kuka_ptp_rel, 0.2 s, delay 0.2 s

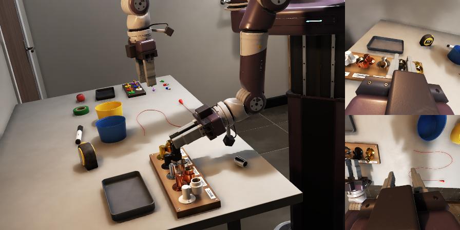R joints 22 25 38 88 0 28 1, 417 -336 1095, 0 0 -100, -40 -92 0, 46. L joints -35 81 24 69 -2 -67 0, 535 -153 982, 77 -58 -29, -60 -80 -1, 22. Torso joints 935. Camera 1222 435 1394, -71 -61 -35, -61 78 -13

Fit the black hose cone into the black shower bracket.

L: PTP_REL {A1 -0.02, A2 1.51, A3 -0.43, A4 -1.42, A5 0.01, A6 0.34, A7 0.01}
L: GRIP(0.0)
